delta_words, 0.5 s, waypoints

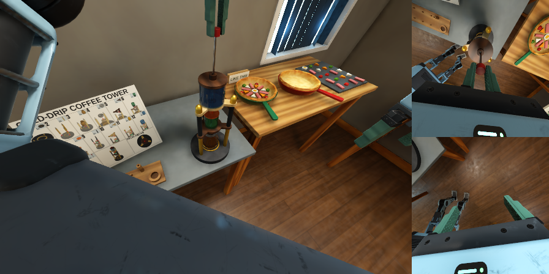R 418 256 192, 0 100 0, 100 0 5, 102. L 24 98 407, 0 100 -2, 82 1 57, 20. Base. Head 20 52. Camera 1358, 0 78 62, 100 0 0

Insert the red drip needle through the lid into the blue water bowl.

R right 0 L left 2 down 41 tipright 1 close 5 B500500500
